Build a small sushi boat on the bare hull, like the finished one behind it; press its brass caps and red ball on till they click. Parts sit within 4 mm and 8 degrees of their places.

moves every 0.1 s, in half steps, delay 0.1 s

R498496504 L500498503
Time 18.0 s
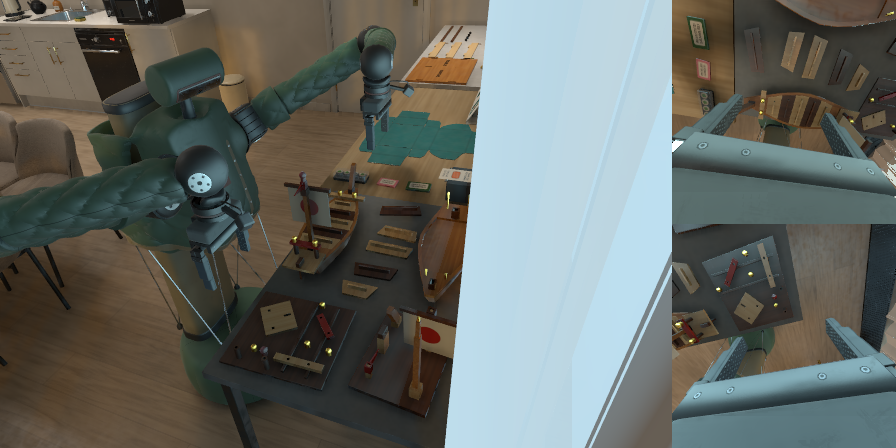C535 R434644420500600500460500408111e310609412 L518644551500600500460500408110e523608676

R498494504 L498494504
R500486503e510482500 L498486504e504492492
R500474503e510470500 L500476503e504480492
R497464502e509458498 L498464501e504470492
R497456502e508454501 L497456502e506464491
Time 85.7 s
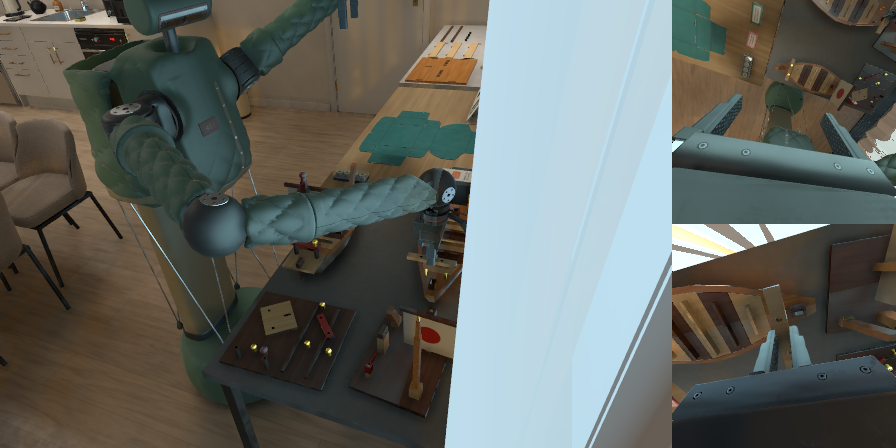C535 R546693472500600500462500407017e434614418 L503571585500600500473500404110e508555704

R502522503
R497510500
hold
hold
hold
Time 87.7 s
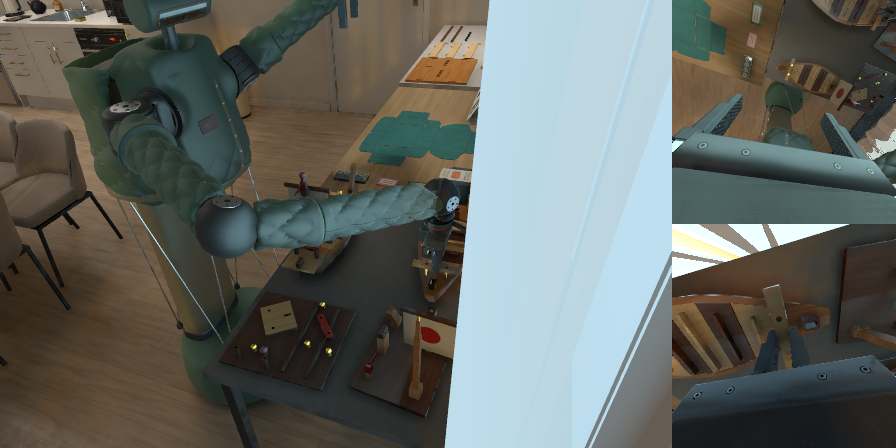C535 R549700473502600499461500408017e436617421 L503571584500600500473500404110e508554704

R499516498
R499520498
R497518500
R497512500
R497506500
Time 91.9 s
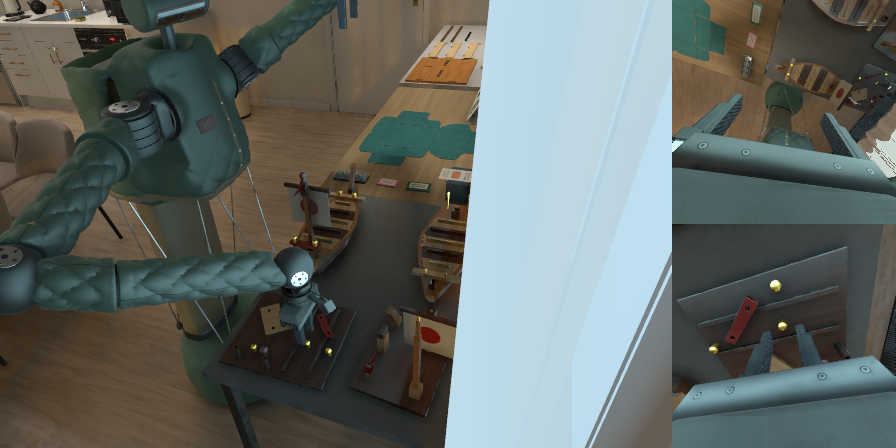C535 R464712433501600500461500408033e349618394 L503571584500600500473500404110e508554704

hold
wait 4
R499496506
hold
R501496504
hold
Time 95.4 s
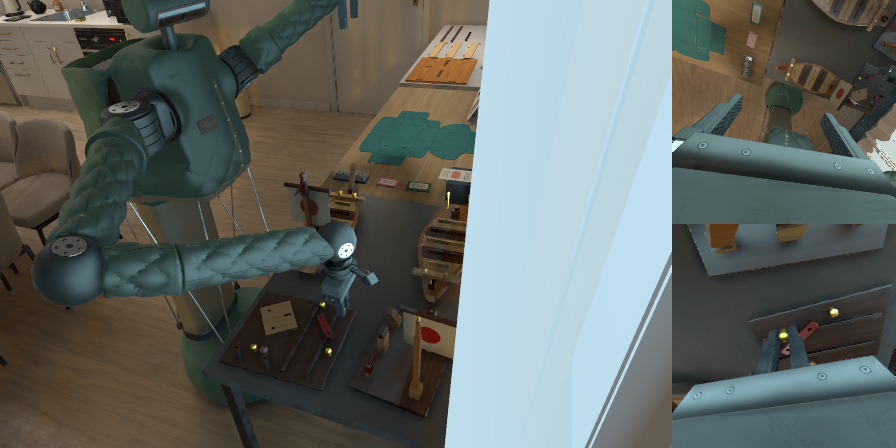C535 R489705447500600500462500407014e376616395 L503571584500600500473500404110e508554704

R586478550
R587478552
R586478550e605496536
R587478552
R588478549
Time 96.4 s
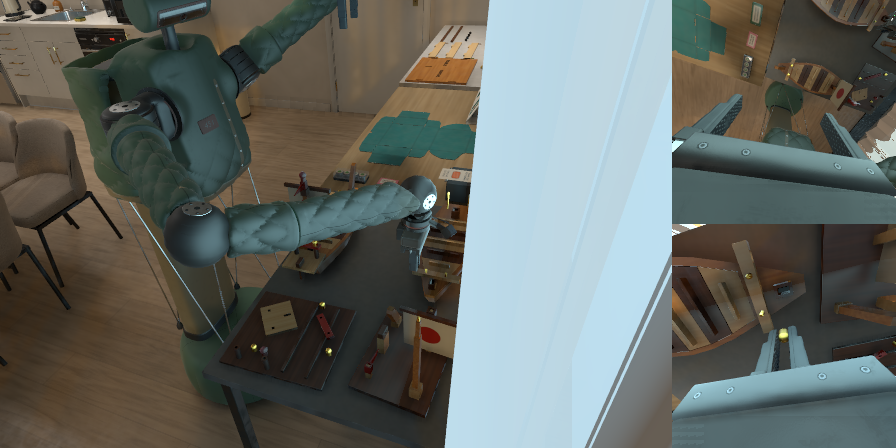C535 R536696473499600500462500407014e425615413 L503571584500600500473500404110e508554704

R531510517e542512528
R513510507e523516517
R500508500e513516510
Re512508509
hold
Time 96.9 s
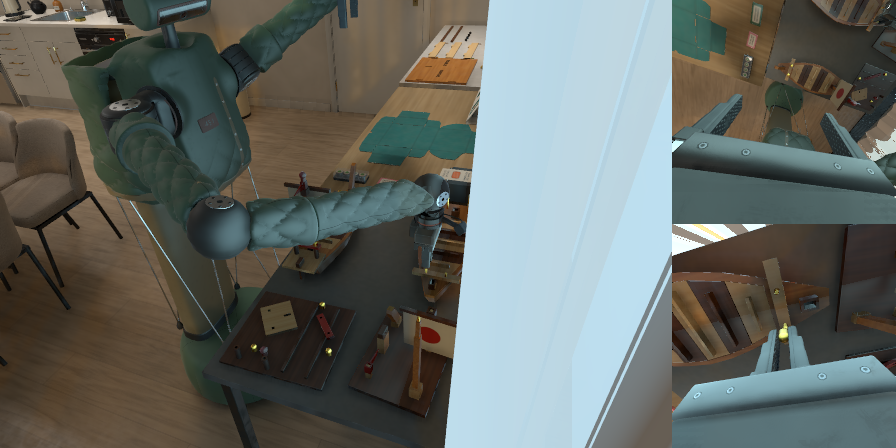C535 R543699477500600500462500407014e433616418 L503571584500600500473500404110e508553704

hold
hold
hold
hold
R495498496
hold
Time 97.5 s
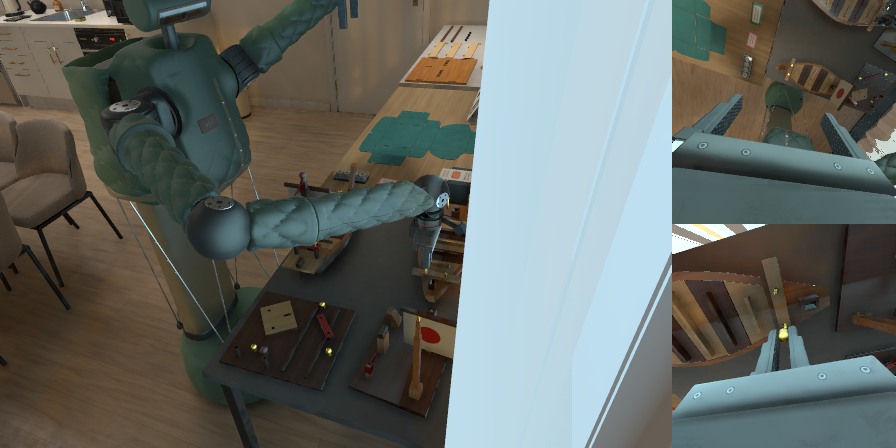C535 R543699477500600500462500407014e433616418 L503571585500600500473500404110e508554704

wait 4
R497496500
hold
hold
R500504500
R500510500502500499500
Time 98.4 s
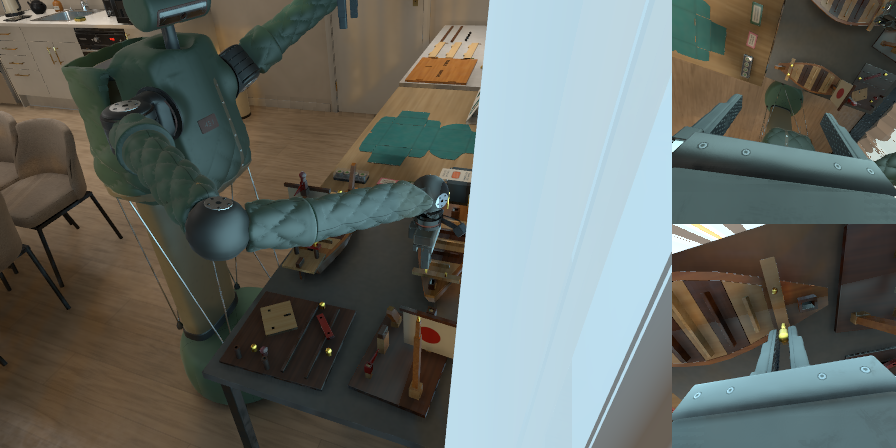C535 R542699476500600500462500407014e433616418 L503571585500600500473500404110e508554704

R500514500
R497512500
R497512500
R497510500
R497508500
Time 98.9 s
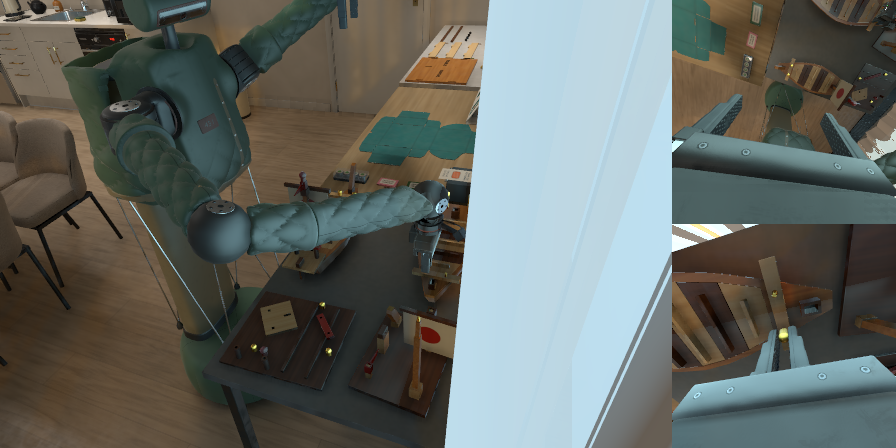C535 R543703476500600500462500407014e433618418 L503571584500600500473500404110e508554704

hold
hold
R497496500500500500513
hold
hold
hold
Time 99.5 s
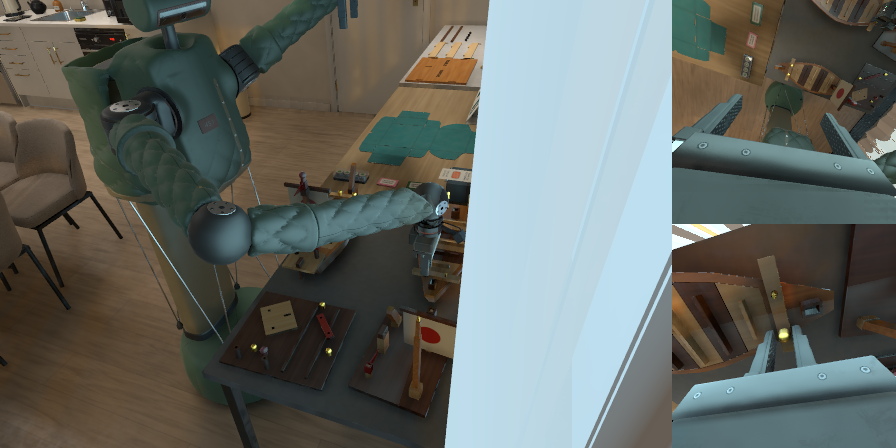C535 R543704476500600500462500407027e433619419 L503571585500600500473500404110e508554704

hold
R499488498
R497478500
R497474500
R497480500
R497488500
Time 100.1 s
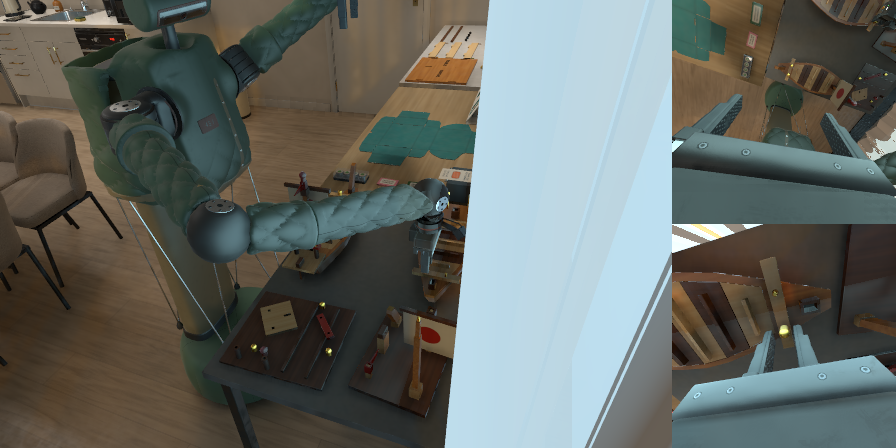C535 R543701476500600500462500407027e433617418 L503571585500600500473500404110e508554704

hold
R497498500500500500473
hold
hold
hold
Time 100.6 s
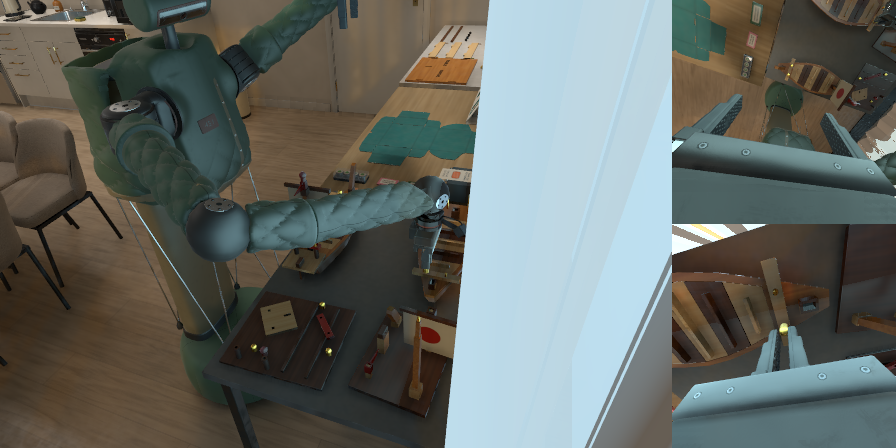C535 R543700476500600500462500407002e433617418 L503571585500600500473500404110e508554704

hold
R497500500
R497504500
R497504500
R497504500
hold
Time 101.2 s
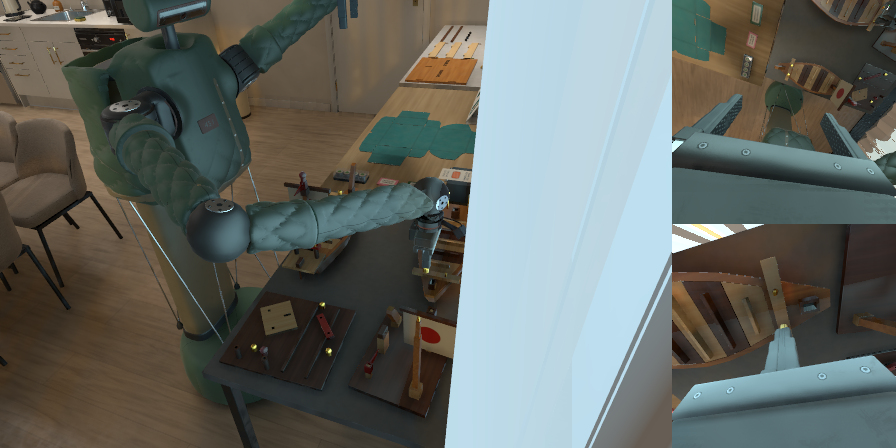C535 R543701476500600500462500407000e433617418 L503571585500600500473500404110e508554704

hold
R497508500
R497514500
R496520498
R496526498
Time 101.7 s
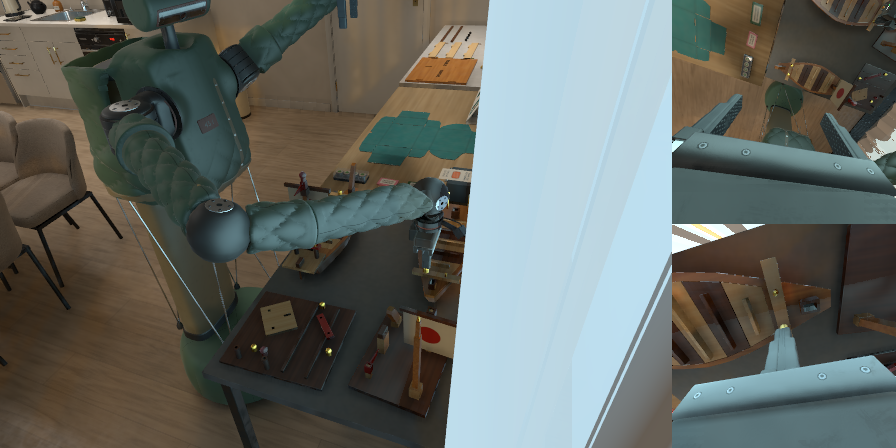C535 R543701476500600500462500407000e433617418 L503571585500600500473500404110e508554704

R497528500
R497526500
hold
hold
R497512500
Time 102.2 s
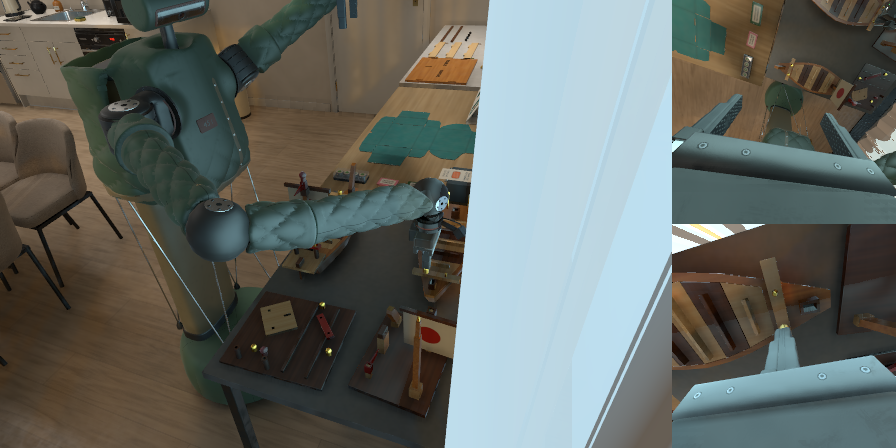C535 R543701476500600500462500407000e434618419 L503571585500600500473500404110e508554704

R493496498500500500533
R480476493e488486491
R458458484
R425460474
R401476465
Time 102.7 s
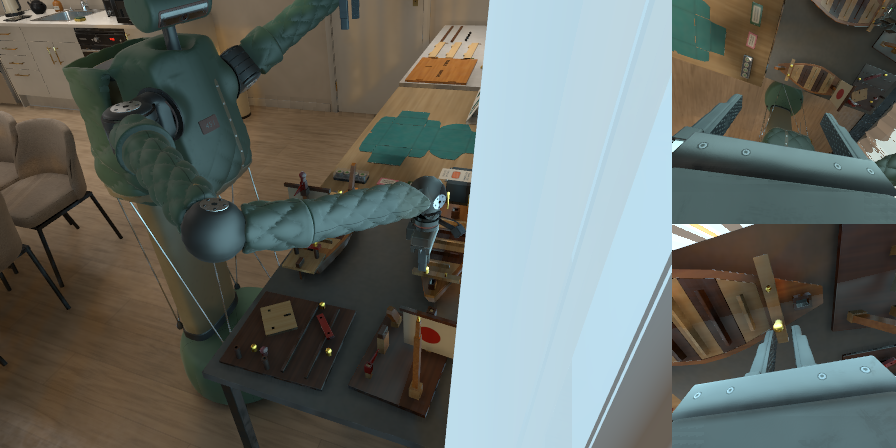C535 R539698474500600500462500407033e430615416 L504571584499600500473500404110e508554704

R394496460
R398506459
R401512460
R399512459e413500465
R397510460
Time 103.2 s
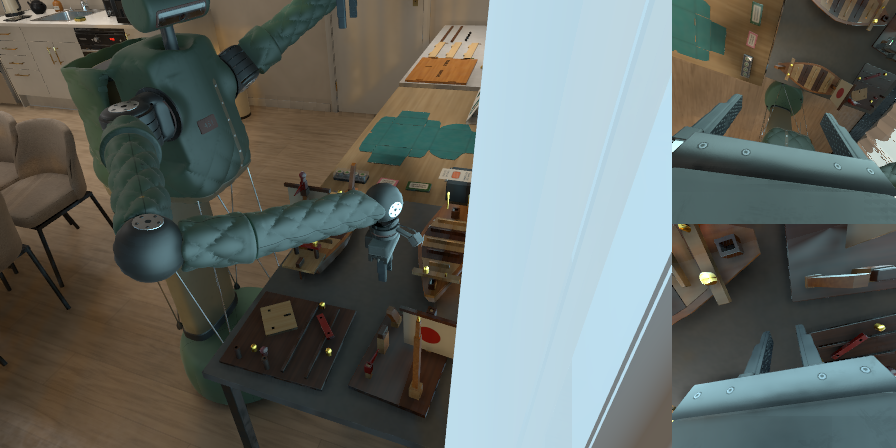C535 R512696464501600500462500407034e405614403 L503571584500600500473500404110e508554704

R397508460
R395508462
R395510462
R397512460
R401512462
